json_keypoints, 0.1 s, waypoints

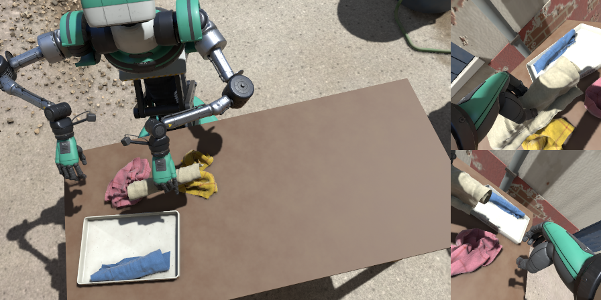R 503 -228 995, 14 0 -99, 99 1 14, 40, tips 15 19 124, 21 74 125, 4 74 125, -13 74 122, -28 77 109. L 585 56 975, 7 0 -100, -100 0 -7, 26, tips 19 -15 125, 20 -58 126, 3 -54 127, -12 -52 122, -28 -88 109. Base. Camera 1032 308 2154, -42 -3 -91, 9 99 -7
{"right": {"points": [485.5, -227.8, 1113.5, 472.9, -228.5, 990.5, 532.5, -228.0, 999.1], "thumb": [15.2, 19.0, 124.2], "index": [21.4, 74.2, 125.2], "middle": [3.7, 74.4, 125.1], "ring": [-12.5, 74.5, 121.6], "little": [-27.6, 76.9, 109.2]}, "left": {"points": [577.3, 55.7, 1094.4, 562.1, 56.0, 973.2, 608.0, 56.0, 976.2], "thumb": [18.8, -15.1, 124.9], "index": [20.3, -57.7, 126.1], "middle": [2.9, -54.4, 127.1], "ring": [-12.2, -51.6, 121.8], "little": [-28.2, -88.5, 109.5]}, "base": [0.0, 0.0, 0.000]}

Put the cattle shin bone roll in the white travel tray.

{"right": {"points": [485.2, -227.7, 1113.2, 472.7, -228.4, 990.2, 531.9, -227.8, 998.7], "thumb": [14.8, 18.9, 124.1], "index": [21.4, 74.3, 125.1], "middle": [3.7, 74.6, 125.0], "ring": [-12.5, 74.6, 121.4], "little": [-28.1, 76.1, 109.4]}, "left": {"points": [577.9, 55.9, 1094.8, 569.3, 55.9, 974.0, 601.0, 55.9, 976.0], "thumb": [16.8, -43.2, 118.8], "index": [20.1, -43.7, 121.0], "middle": [4.3, -44.2, 121.9], "ring": [-12.4, -49.0, 121.3], "little": [-27.1, -89.5, 109.5]}, "base": [0.1, -10.1, -0.004]}
